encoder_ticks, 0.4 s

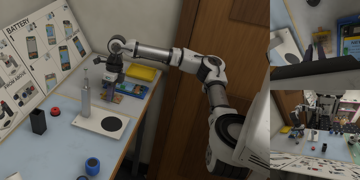R joints 68 99 -85 92 -69 92 14, 734 -155 883, -5 21 -98, 19 -96 -21, 17. Torso joints 529. Base. Camera 281 562 1577, 34 -72 -61, -86 -50 10
2826,3171,1080,3095,1262,3096,2205,17,529,0,0,2048

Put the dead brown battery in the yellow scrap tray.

2826,3171,1081,3095,1262,3096,2204,0,529,0,0,2048
